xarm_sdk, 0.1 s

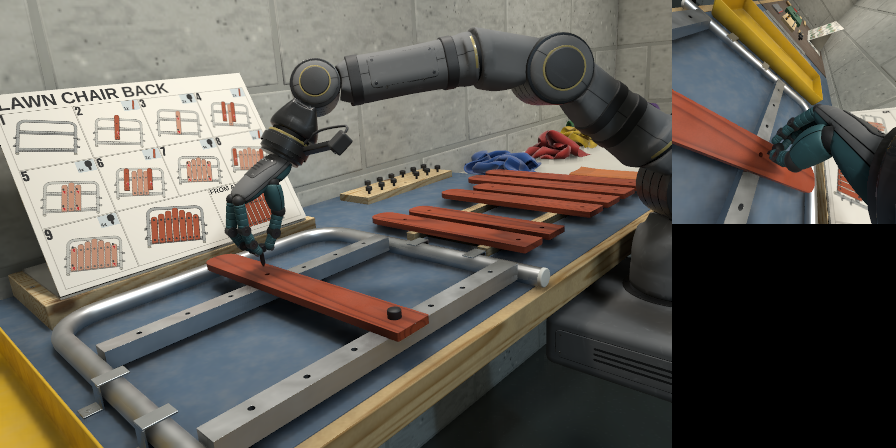R 403 497 81, 0 0 -100, 26 97 0, 7, tips 12 29 103, 20 47 105, 5 50 105. Base. Camera -169 863 289, 73 -63 -27, -67 -73 -10
arm.set_servo_cartesian([403.1, 496.8, 81.3, 179.8, 0.2, 165.1])
arm.set_gripper_position(73)
arm.move_thumb(12.3, 29.0, 103.5)
arm.move_index(19.7, 47.2, 105.3)
arm.move_middle(4.6, 49.7, 104.9)
base.move(0.0, 0.0, 0.0)

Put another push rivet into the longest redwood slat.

arm.set_servo_cartesian([401.7, 495.1, 74.6, 180.1, -0.2, 165.1])
arm.set_gripper_position(0)
arm.move_thumb(11.9, 37.1, 100.7)
arm.move_index(18.9, 44.4, 104.4)
arm.move_middle(4.7, 43.9, 102.2)
base.move(0.1, 0.0, 0.0)
